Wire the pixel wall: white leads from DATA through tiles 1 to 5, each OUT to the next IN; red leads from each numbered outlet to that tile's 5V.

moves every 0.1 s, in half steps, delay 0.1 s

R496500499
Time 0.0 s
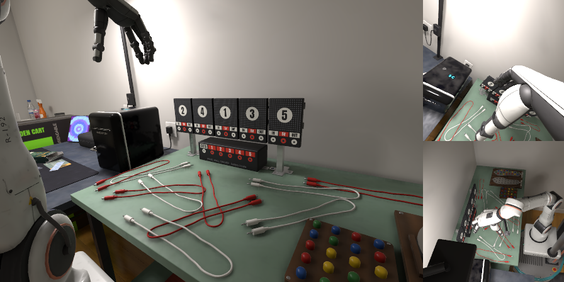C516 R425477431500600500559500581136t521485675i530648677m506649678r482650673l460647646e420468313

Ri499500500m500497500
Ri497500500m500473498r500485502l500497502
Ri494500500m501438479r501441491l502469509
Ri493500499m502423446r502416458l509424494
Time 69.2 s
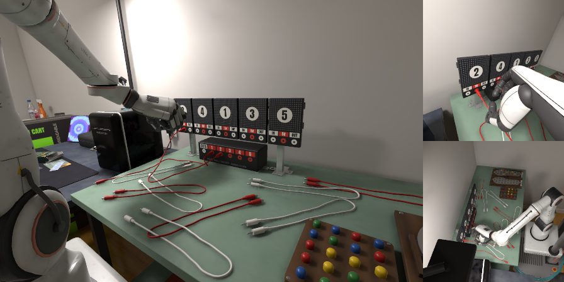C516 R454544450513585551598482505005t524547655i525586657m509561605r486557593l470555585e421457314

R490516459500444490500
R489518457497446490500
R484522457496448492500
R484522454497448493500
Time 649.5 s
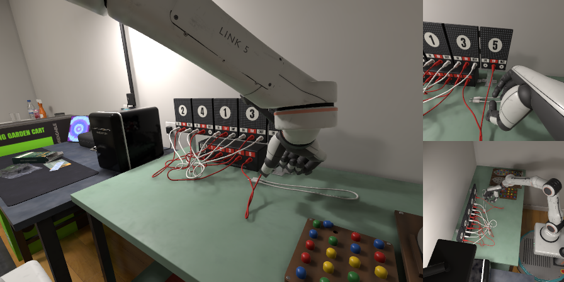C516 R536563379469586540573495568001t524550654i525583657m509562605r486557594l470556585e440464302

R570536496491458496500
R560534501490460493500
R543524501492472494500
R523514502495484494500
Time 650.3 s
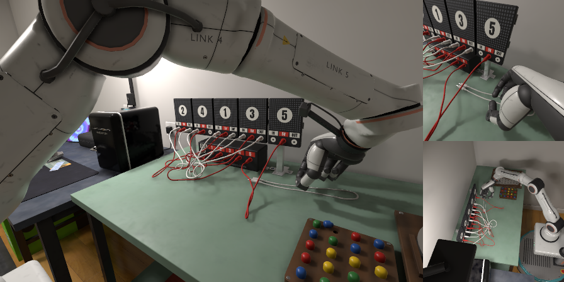C516 R552572377461590519543500590001t524550654i525583657m509562605r486557594l470556585e469485309

R496502502
R490506507
R484512516
R478518524
R476522527
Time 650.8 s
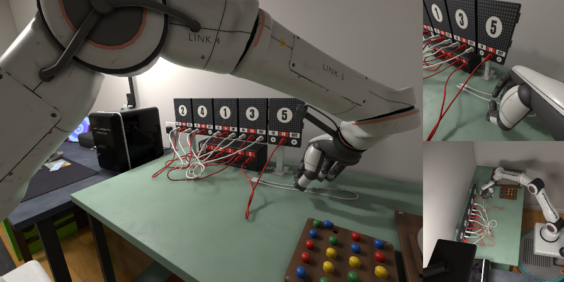C516 R551573379461590519544500590001t524550654i525583657m509562605r486557594l470556585e469484310

R475524524
R480522518501502498500
R487520508
R493518500
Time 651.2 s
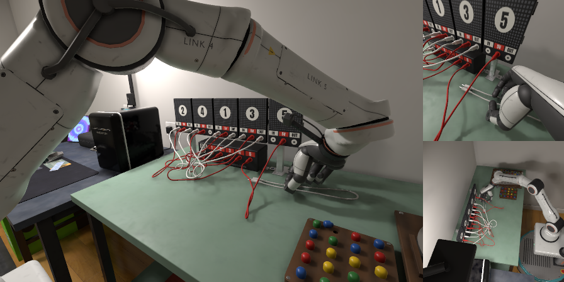C516 R547578384461590519544500590001t524551654i525583657m509562605r486557594l470556585e467484312

R495514494
R493508490
R491508491
R493510495
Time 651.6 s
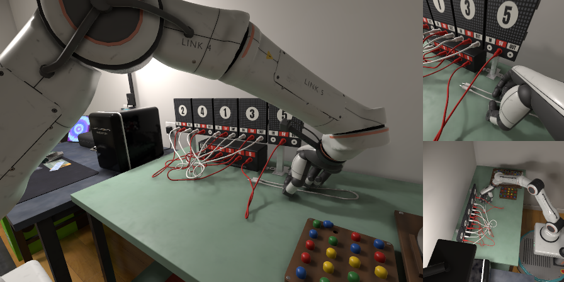C516 R546580383462590520545499590001t524550654i525584657m509562605r486557594l470556585e467483311

hold
hold
Rt500501500
Rt500504500i499500500
Ri499500500
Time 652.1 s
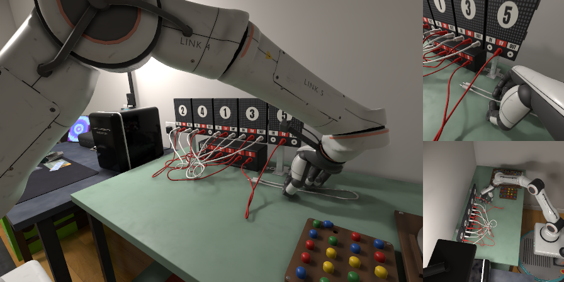C516 R546581383462590520545499590001t524551654i526584656m509562605r486557594l470556585e467483311

Rt500504500i500500501
Rt500503500
Rt500503500i500501500
Rt500503500
Rt500503500
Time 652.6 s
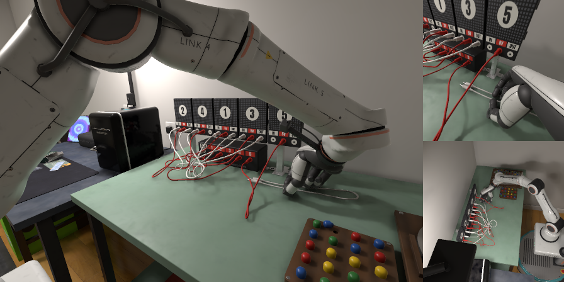C516 R546581383462590520545499590000t525556654i526584656m509562606r486557594l470556585e467483311

Rt500503500i499501501
Rt500503500
Rt500503500
Rt500503500
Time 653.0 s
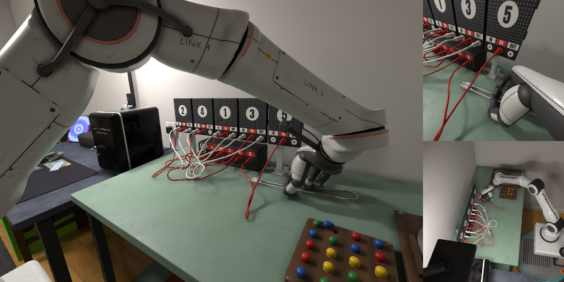C516 R546581383462590520544499590000t525559654i526585655m509562606r486557594l470556585e467483311

Rt500499500
Rt500502499i500497500m500500498r500500499l501500499
Rt501506496i501493498m500499495r500500496l501500496
Rt502510494i502490496
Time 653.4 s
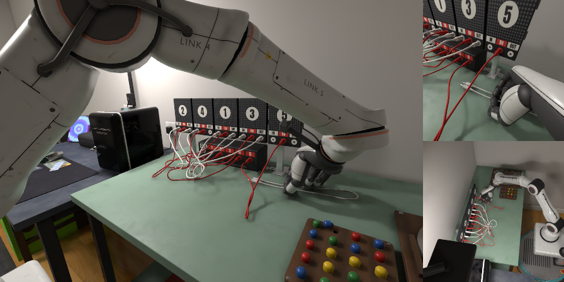C516 R546581383462590520544499590000t525561654i525585655m509562605r486557593l470556585e467483311

Rt499500501i499503501m500500502r500500502l500500501
Rt500499501i500500501m500501503r500500503
Rt500503499i500496499m500501499r500501499l500500499
Rt501508495i501491497m500500495r500500496l501501496
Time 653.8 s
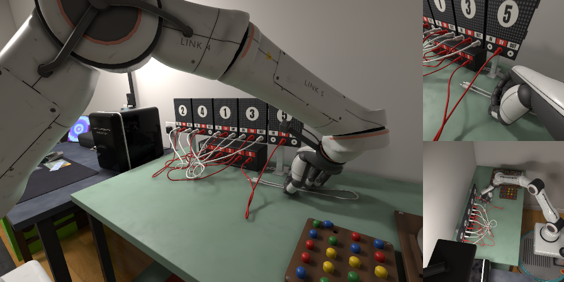C516 R546581383462590520544499590000t525564653i526583655m509561604r486557593l470556584e467483311

Rt499497502i499503502m499500500r500500499l501500500
Rt500498501i500501501m499500504r500500503l500499503
Rt500503499i500497500m500500501r500500501l500500501
Rt501508495i501493497m500500496r500500496l500500496
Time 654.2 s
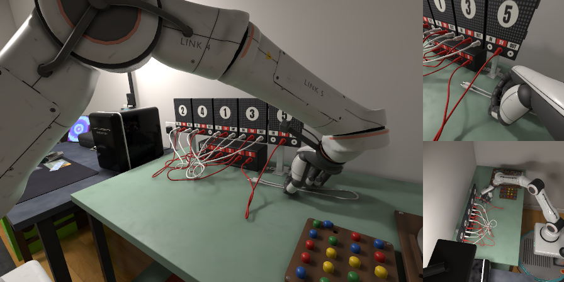C516 R546581383462590520544499590000t524563654i526582655m509562603r486557591l470556583e467483311

Rt501509495i501491497l501501496
Rm500500495r500500496l501501496
R495504497m500500496r499501496l501501497
R495502497m500500496r499501496l501501497
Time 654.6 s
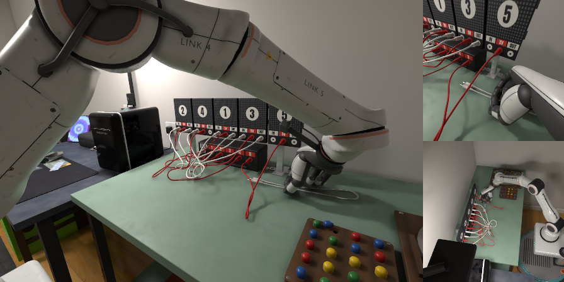C516 R546581383462590520545499590000t525565653i526582655m509562598r486557588l470556579e467483311

R500496497t502508496m500500496r500501496l500501497
R503492495m500500496r500501496l500501497
R514492488i502492496m500500496l500501497
R523496482498500499500t502509495i502491496m500501497r499501497
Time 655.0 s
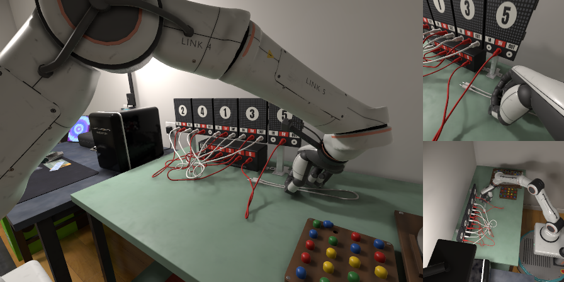C516 R547580382462590520544500590000t525565653i526581655m509562593r486558583l470558575e467483311

R529498477500500497500m500502498r499502498l500501498
R525498479500500497500t501506495m500502498
R512500487t501505497i501493497m500501497r500502498l500501498
Rt500500499i500498499m500501496r500501497l499501497
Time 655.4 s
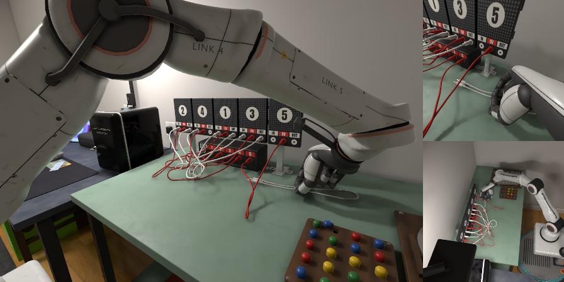C516 R552579378463591519544499590000t525565653i527581655m509563590r486560580l469559573e470486310

Rt500497500i500502500m500501499r500502498l500501499
R500498497t500496501m500500502r500501501l500499501
R506498495500500500500t500493501i500502501m500499508r500498505l501499504
R514496490t499490501i499502501m500496512r500496511l501496507
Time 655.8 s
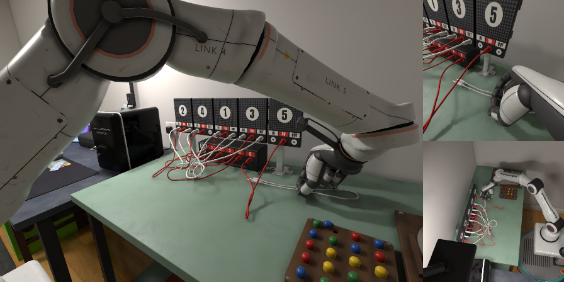C516 R553579378463591519544500590000t525562653i526581655m509565587r486561578l468560570e471486310

R523494489t500490500i499502501m500499510r500497508l501496511
R525492486500500503500t500494500m500500509
R527494487m500500503r500500503l501499505
R524496487m500500503r500500503l501500503
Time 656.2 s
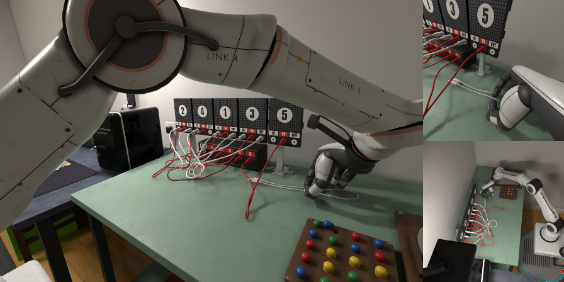C516 R558578375462590519544500590001t524550654i526584656m509562600r486558588l469555582e474490309

R521496488m500500503r500500503
R521496488r500500503
R521498488m500500503r500500503
R518500488
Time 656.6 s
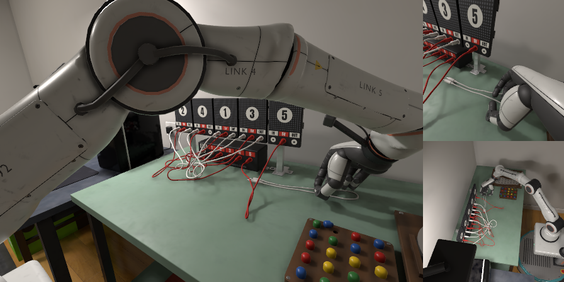C516 R564577372461590519544500590002t524550654i526584656m509562604r486558591l469555585e478495308

R517498490l501500500
R514498490
R510500493
R506500495
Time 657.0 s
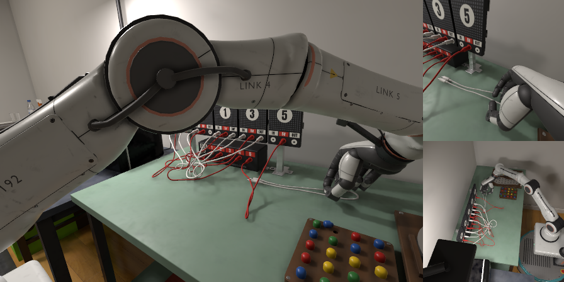C516 R568576370461590519544500590002t524550654i526584656m509562606r486558593l470555585e481499307

R500500497
R496500499500500500500
hold
hold
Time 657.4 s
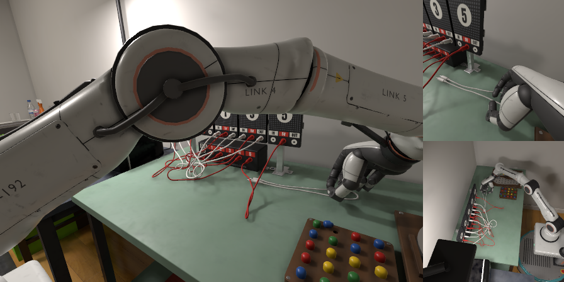C516 R570576369461590519544500590002t524550654i526584656m509562606r486558593l470555585e482501307

R496502499
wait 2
R497502505
R496506509
R497512515
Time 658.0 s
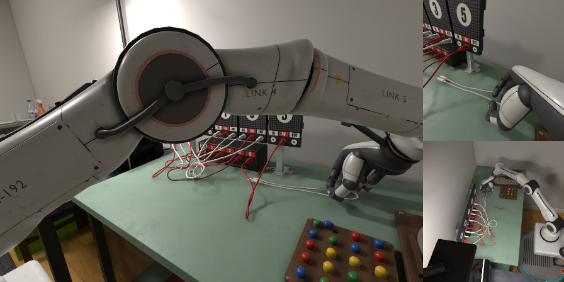C516 R570577370461590519544500590002t524550654i526584656m509562606r486558593l470555585e482501307

R497514515
R495516511
R493516503
R494514498
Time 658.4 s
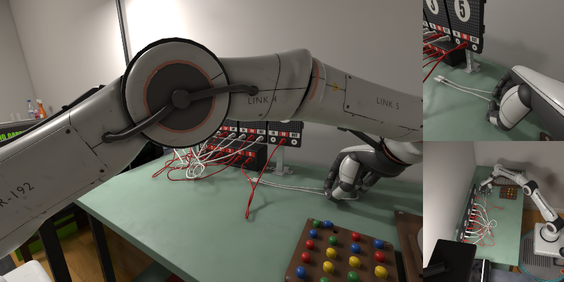C516 R570580373461590519544500590002t524550654i526584656m509562606r486558593l470555585e483503309

R496510499
hold
hold
Rt499504500i500496500
Ri500495500
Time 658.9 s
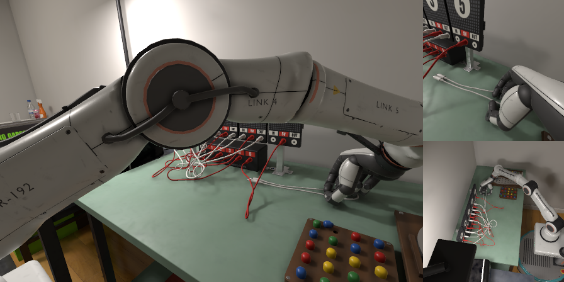C516 R570581372461590519544500590002t525550654i526584656m509562606r486558593l470555585e483503309

hold
Rt500503501i501495500
Ri501495500
Rt500503501
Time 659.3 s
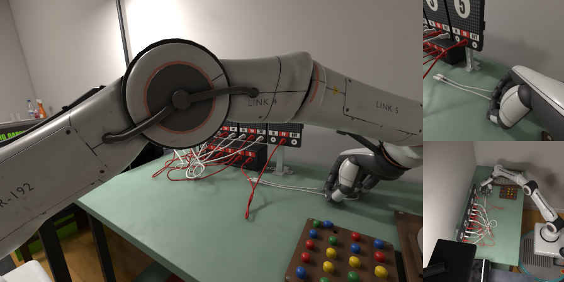C516 R570581372461590519544500590000t525554654i526579657m509562606r486558593l470555585e483503309

Rt499503500i500496500
Rt499504500
Rt500500499i500498499
Rt500505498i501494497m500500497r500500498l500501498
Rt501509495i502490494m500499495r500500496l501500496
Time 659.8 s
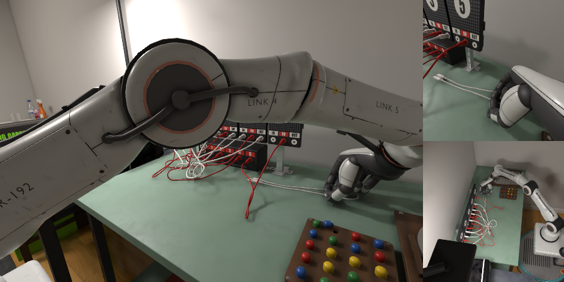C516 R570581372461590519544500590000t525557654i526575657m509562606r486558593l470555585e483503309

Rt501511495i502489494r500500496l501501496
Rm500500495r500500496l501501496
Rm500500495r500500496l501501496
Rr500501496
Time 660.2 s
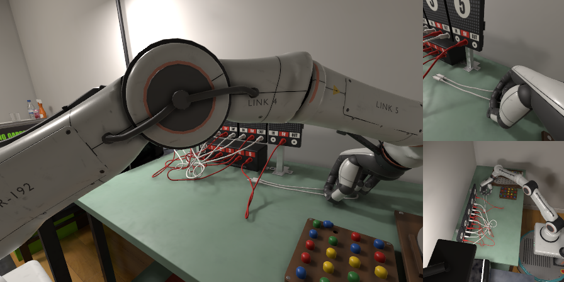C516 R570581372461590519544500590000t525557654i527574657m509561600r486558589l470556580e483503309

Rm500500496r500501496l500501497
Rm500500496r499501496l500501497
Rm500500496r499501496l500501497
R496502499m500500496r499501496l500501497
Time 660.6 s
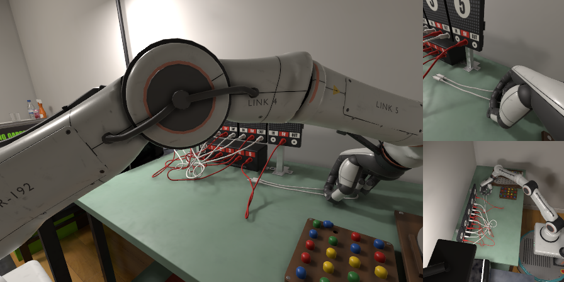C516 R570581372461590519544500590000t525557654i527574657m510561594r486558583l470558576e483503309

R496498499m500501497
R498494499r500502498l500501498
R504486498t501509496i502491495m500502498
R511484491501504498500t500506497i501494496r500502499l500501499
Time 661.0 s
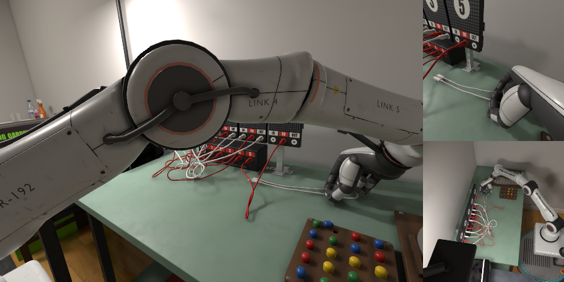C516 R571580372461590519544500590000t525557654i526574657m510562590r486560580l469559573e483503309

R517484483498506496500t500505498i501495497
R522482476497510493500
R525482476497510493500
R525486471497512493500
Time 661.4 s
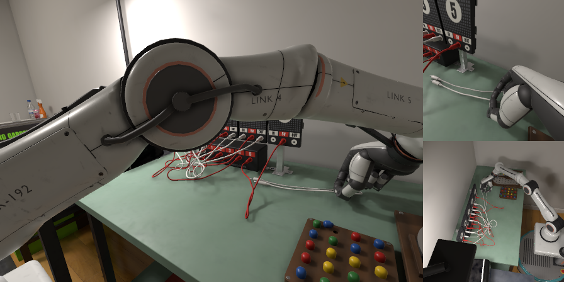C516 R576576369465592520549500587000t525557655i526574657m510564589r486561579l469560572e484503307

R528488468495512494500
R531486468496514492500t500506497i501494496
R530486468494514491500t500505498i501495497
R530488465494514491500t500506497i501494496
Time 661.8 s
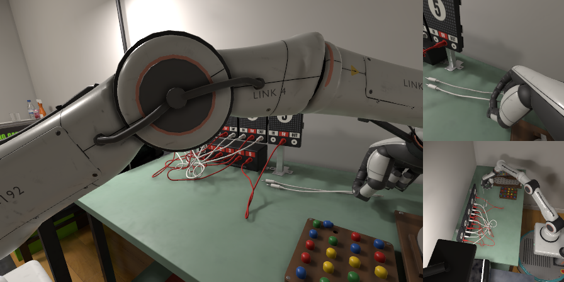C516 R584574362471594520557500582000t525557655i526574657m510564589r486561579l469560572e484502305

R532486466494514491500t500507497i501493496
R532488466493514493500t500506497i501494496
R530488468491514491500t500507497i501493496
R525490471494512491500t500506497i501494496
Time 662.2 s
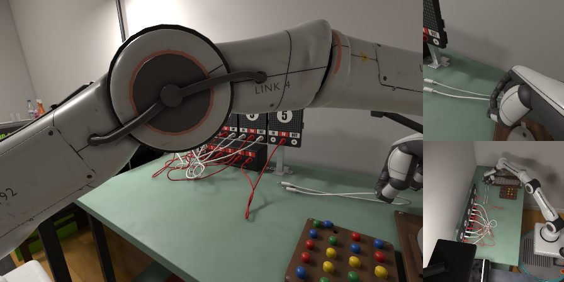C516 R592571355478596518565501576000t525557655i526574657m510564589r486561579l469560572e484502303

R519490477496508492500i501493496
R510496485496506495500i501494496
R502498494t500505498i501494497
hold
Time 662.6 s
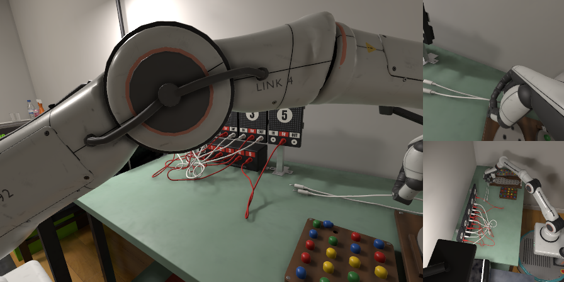C516 R597570350483597517570500572000t525557655i526574657m510564589r486561579l469560572e484502302

R493500500
hold
hold
hold
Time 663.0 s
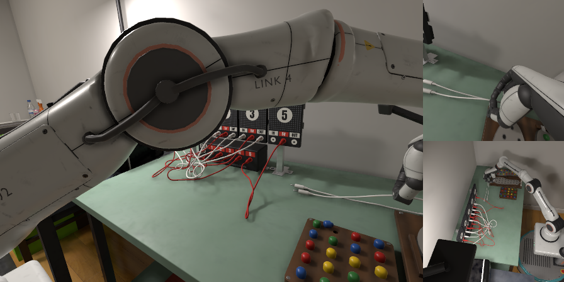C516 R597569350483597516570500572000t525557655i526574657m510564589r486561579l469560572e483501302

hold
hold
hold
R493502500
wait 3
R497504505
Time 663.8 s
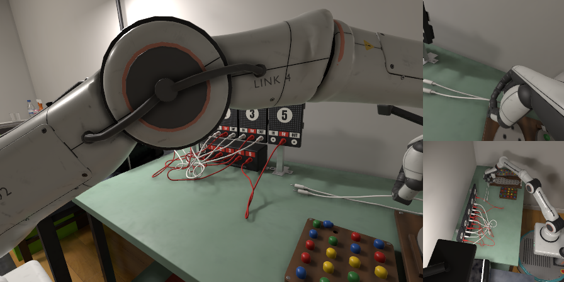C516 R597570350483597516570500572000t525557655i526574657m510564589r486561579l469560572e483501302

R499508512
R500514520500500497500
R503516524498500496500
R504516525498500496500
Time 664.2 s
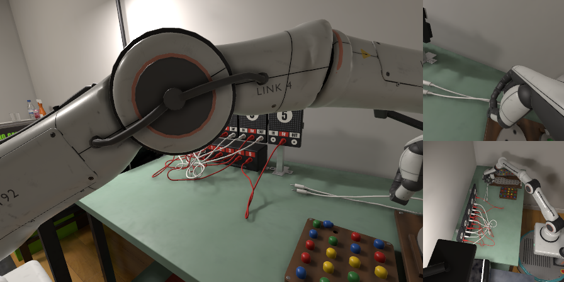C516 R598571353483597516570500572000t525557655i526574657m510564589r486561579l469560572e484502303

R504518522498500496500
R500520517
R497518510500500497500
R497520505498500499500
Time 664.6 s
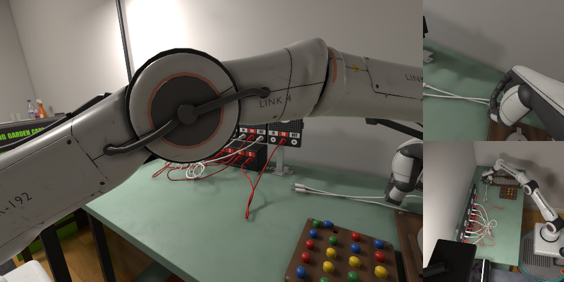C516 R600576358485598514569500572000t525557655i526574657m510564589r486561579l469560572e485506305

R495520504498500499500
R495518504500500497500
R494512501500500497500
hold
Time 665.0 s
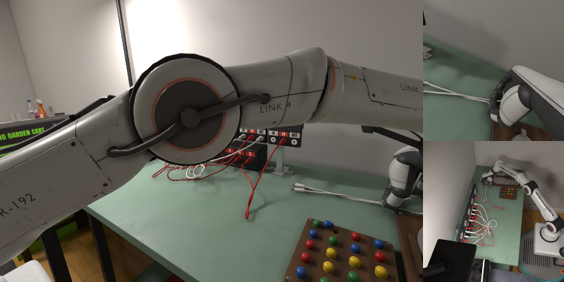C516 R600580359486598514569500572000t525557655i526574657m510564589r486561579l469560572e486506306

hold
hold
Rt500504498i501496497m500500501r500500501l501499501
Rt500499499i500502498m500497505r500497504l502497504
Rt500493500i499508499m499497510r500499507l501498506
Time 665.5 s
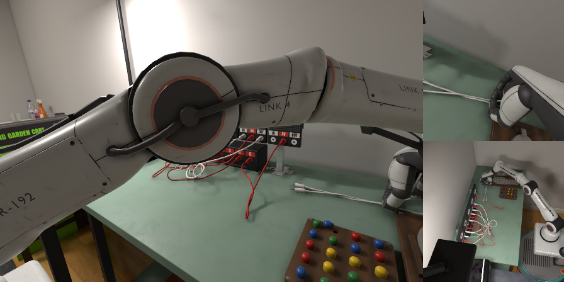C516 R600580358487598513569500572000t525557655i526575657m510563590r486561580l469559573e485506306

Rt500491500i499510500m499499514r500498508l501498507
Rl500499505
Rm500502505r500500503
Rm500501503r500500503l500500502
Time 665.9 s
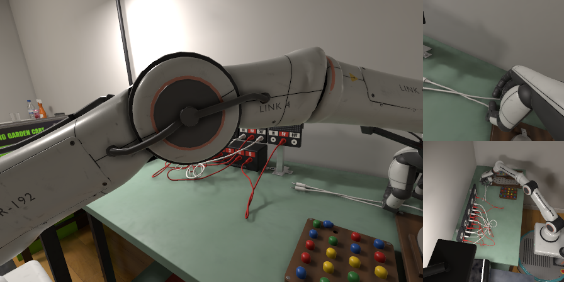C516 R600580358487598513569500572003t525549654i525585657m509561604r486558589l469556580e485506306

Rl500500502
Rm500500501r500500503l501500502
Rr500499502l501500502
Rr500499502
Rl500499502
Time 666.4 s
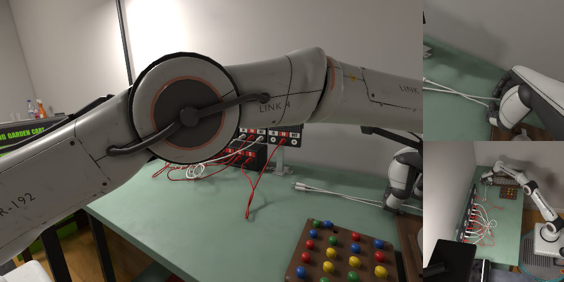C516 R600580358487598513569500572004t525548654i525585657m509562605r486558592l470556583e485506306

hold
Rr500500501
R493498500
R492490501
R487482501502500501500
R482476502503498502500
